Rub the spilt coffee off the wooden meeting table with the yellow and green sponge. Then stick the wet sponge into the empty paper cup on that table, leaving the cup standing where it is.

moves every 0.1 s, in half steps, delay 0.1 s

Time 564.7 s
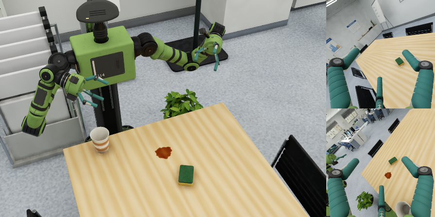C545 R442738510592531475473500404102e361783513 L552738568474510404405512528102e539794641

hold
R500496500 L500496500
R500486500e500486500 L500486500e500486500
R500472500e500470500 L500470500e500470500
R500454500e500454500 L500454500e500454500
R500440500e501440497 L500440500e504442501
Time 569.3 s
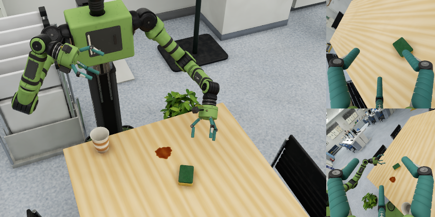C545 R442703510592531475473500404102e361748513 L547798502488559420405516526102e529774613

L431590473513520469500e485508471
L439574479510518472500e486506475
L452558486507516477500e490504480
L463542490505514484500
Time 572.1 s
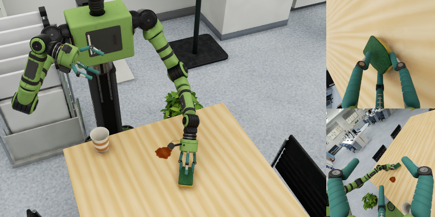C545 R442703510592531475473500404102e361748513 L529835490491569428418536545048e520777596

L500500500500500500490
L500500500500500500490
L500500500500500500490
hold
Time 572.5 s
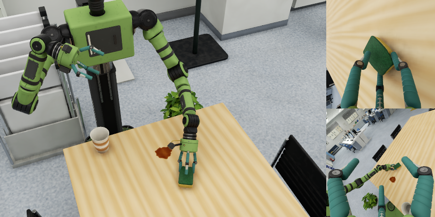C545 R442703510592531475473500404102e361748513 L529835490491569429418536545054e520777596

L500500500500500500490
L500500500500500500490
L500500500500500500490
L500500500500500500490
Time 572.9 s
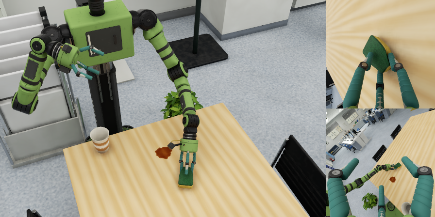C545 R442703510592531475473500404102e361748513 L529835490491569429418536545036e520777596

hold
L500498500
L498488507
L497476516
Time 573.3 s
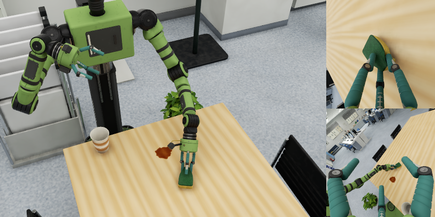C545 R442703510592531475473500404102e361748513 L529835490491569429418536545030e520777596

L495468525502502499500
L494466529
L494476523
hold
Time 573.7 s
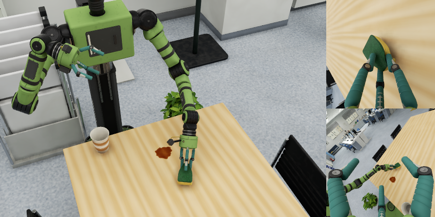C545 R442703510592531475474500404102e361748513 L528830493491570429419536546029e522777602

hold
hold
hold
hold
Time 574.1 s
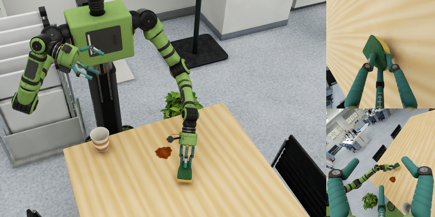C545 R442703510592531475474500404102e361748513 L528829494491570429419536546029e522777603

L494492521
L487488546502502499500
L478488584502504499500
L471492614504506499500
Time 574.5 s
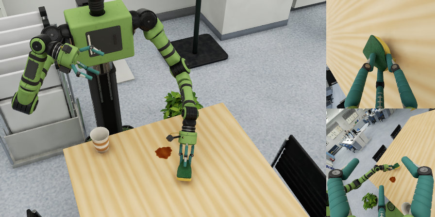C545 R442703510592531475474500404102e361748513 L527828497491570429419536546029e523777606

L466504634504506499500
L464516639504506499500
L465534630504506501500
L468542613504506501500
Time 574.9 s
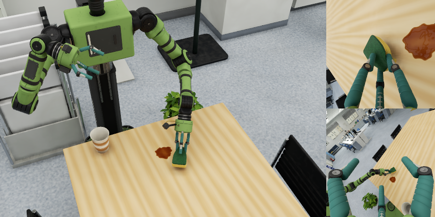C545 R442703510592531475474500404102e361748513 L522828516489572431421535549029e526776624

L462544587
L452538561
L433526540
L416514526
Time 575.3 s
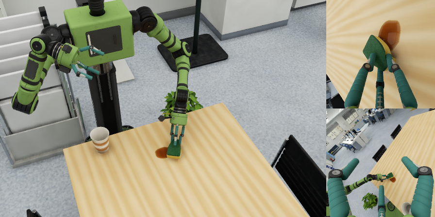C545 R442703510592531475474500404102e361748513 L516835532487573433422534552029e524775638

L403506524
L399504519
L404504509
L419504494
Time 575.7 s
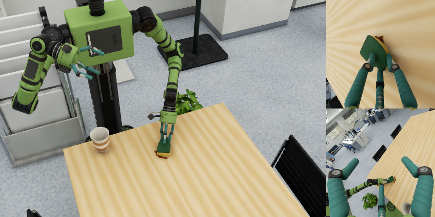C545 R442703510592531475474500404102e361748513 L500836536488573432422535552030e512780643

L455504476
L494504462
L542502460
L575502464
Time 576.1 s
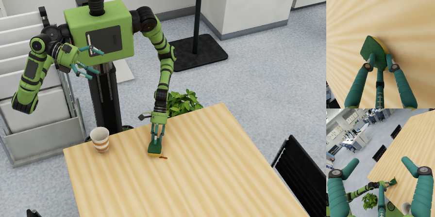C545 R442703510592531475473500404102e361748513 L493836534488573433422535552030e507783641

L597502474
L602500479
L591490482501498502500
L571478484502494508500
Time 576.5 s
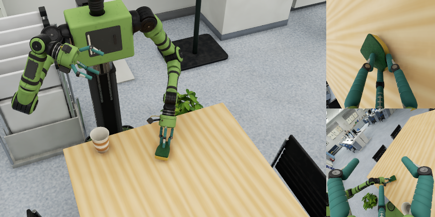C545 R442703510592531475473500404102e361748513 L506836529487573433422534552030e516780636

L536460489505488517500
L502444493511480528500
L477436499513476536500
L463436501516472537500
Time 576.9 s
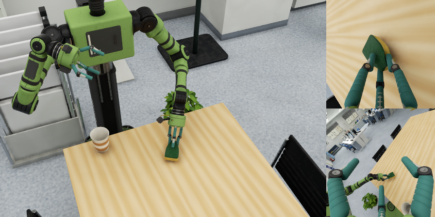C545 R443703510592531475473500404102e361748513 L514831527485574434417527549030e523777634

L456440501516472539500
L454444500516472539500
L452446500518472538500
L448448502518472538500e471522480
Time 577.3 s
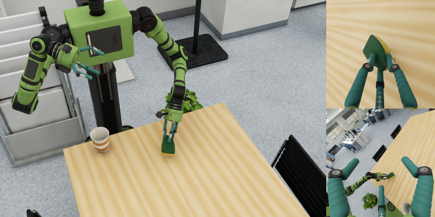C545 R442703510592531475474500404102e361748513 L507820527478575438406501534029e520779632

L446450502520472538500
L444454501520472536500
L450460501518474530500
L460470500515480522500
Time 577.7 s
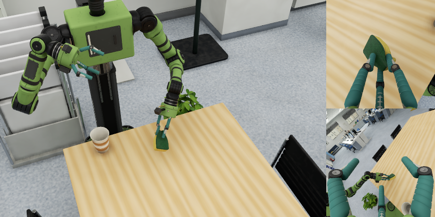C545 R442703510592531475473500404102e361748513 L499813527472576442404481520029e516782629

L477482501510488513500
L487490500
hold
hold
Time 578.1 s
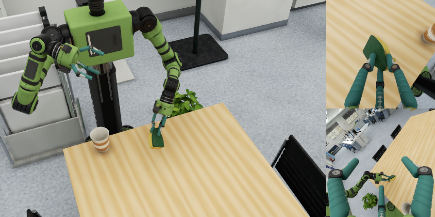C545 R442703510592531475473500404102e361748513 L494809527470577444405470510029e513784626

hold
L492494500504496507500
L481488500508490512500
L465478501513482521500
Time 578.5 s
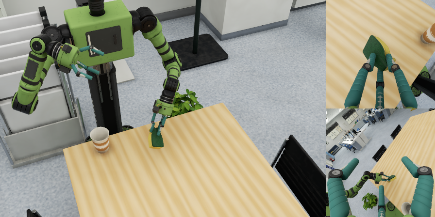C545 R442703510592531475473500404102e361748513 L493809527469577445406468508029e513784625

L452472500518476526500
L442466501523474526500
L438466503525472528500
L436466503525470528500
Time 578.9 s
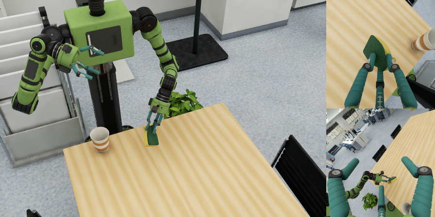C545 R442703510592531475473500404102e361748513 L487805527466578448410457495029e509786622

L436470503525470528500
L435470501525470528500
L435472501527470527500e457508457
L434472502529470525500e469504455
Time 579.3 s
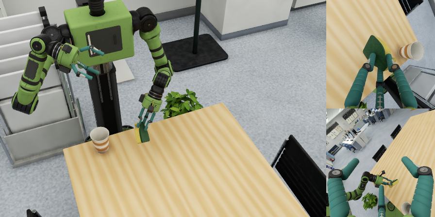C545 R442703510592531475473500404102e361748513 L476799528461579453422445471029e500789614

L432474502529470525500e480500456
L432476502530470522500e485498459
L432480502530470522500e487496458
L431480501530468522500e485496459
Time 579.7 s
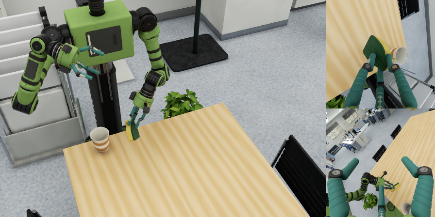C545 R442703510592531475473500404102e361748513 L466796528458581459434441453029e498789609

L431484501530468522500e483496459
L431484501531468520500e481496458
L430486503531468520500e477494459
L430488503531468518500e475494460
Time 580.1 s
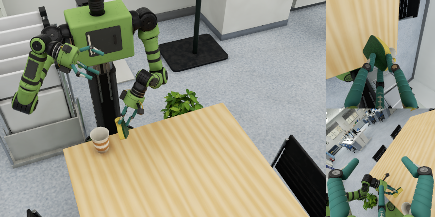C545 R442703510592531475473500404102e361748513 L455793528455582465451444433029e495788602

L428490504531468518500e474494462
L427494502532468515500e474492462
L427496502532466515500e472490463
L429500501533466513500e470490465
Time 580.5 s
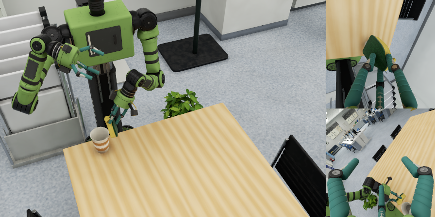C545 R442703510592531475473500404102e361748513 L443791528453583471470454417029e491787595

L432502502531466513500e472492469
L440502502528472510500e475492474
L453504502521478508500e481494481
L469502501514486504500e488496489
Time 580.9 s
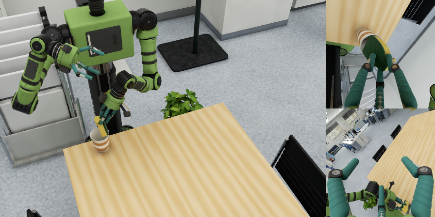C545 R442703510592531475473500404102e361748513 L431791528452585477491470405029e485786589

hold
hold
hold
hold
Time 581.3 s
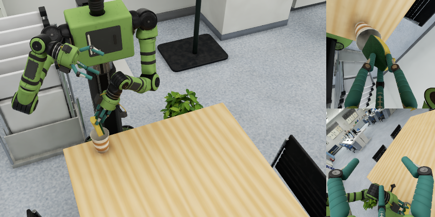C545 R442703510592531475473500404102e361748513 L428792529452585479496474404029e485785589

L497510499
L493522498498500501509e516502505
L493538498e530502508
L495550497500500500516e540500508
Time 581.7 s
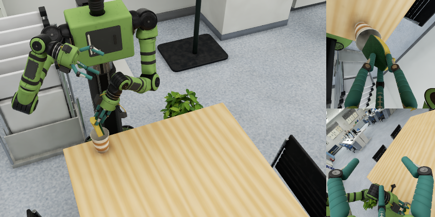C545 R442703510592531475473500404102e361748513 L428793528452585479496474404031e485785589

L497554499e534502515
L499554498501500502500
L500546500
L500536500500500500533
